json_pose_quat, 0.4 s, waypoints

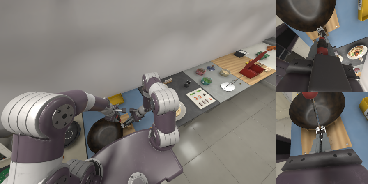R 299 -69 118, 3 76 -65, 100 -4 -1, 10. L 303 -3 258, 0 -18 -98, 80 -59 10, 31. Base. Camera 10 -32 892, 56 -25 -79, -41 -91 0
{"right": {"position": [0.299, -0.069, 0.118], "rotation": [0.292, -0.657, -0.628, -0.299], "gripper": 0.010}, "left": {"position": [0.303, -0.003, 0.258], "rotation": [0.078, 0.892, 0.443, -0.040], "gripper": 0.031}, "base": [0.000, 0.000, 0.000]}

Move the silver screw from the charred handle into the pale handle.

{"right": {"position": [0.300, -0.069, 0.133], "rotation": [0.291, -0.656, -0.632, -0.293], "gripper": 0.000}, "left": {"position": [0.303, -0.004, 0.257], "rotation": [0.078, 0.892, 0.444, -0.041], "gripper": 0.021}}
